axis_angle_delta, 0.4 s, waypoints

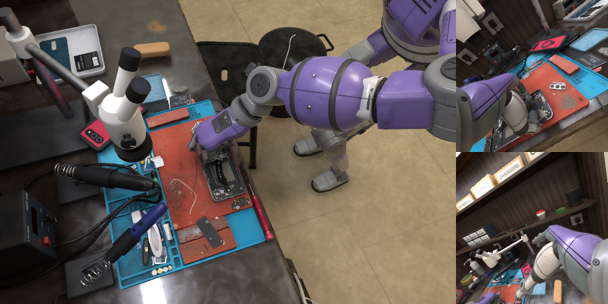R 547 -156 328, 21 85 -47, 98 -17 13, 96, tips 15 -12 123, 21 106 124, 4 106 125, -13 107 122. L 587 215 14, 2 0 -100, -100 0 -2, 12, tips 17 -28 106, 17 -66 107, 6 -44 74, -10 -41 66. Camera 692 598 676, -18 -48 -86, -95 32 1

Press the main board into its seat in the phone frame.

right position: 0.0 0.0 0.0
left position: 0.0 0.0 -0.7; gripper: 1.2; thumb: 0.0 0.0 0.0; index: 0.0 0.0 0.0; middle: 0.0 0.0 0.0; ring: 0.0 0.0 0.0
